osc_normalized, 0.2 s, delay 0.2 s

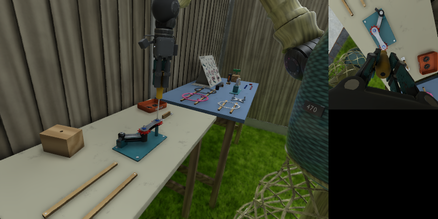R 613 -188 235, 2 0 -100, 22 -97 0, 24. Camera 609 415 369, -2 -93 -38, -100 0 6

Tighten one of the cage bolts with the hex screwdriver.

[0.008, 0.007, 0.000, 0.005, -0.001, -0.321, 1.00]
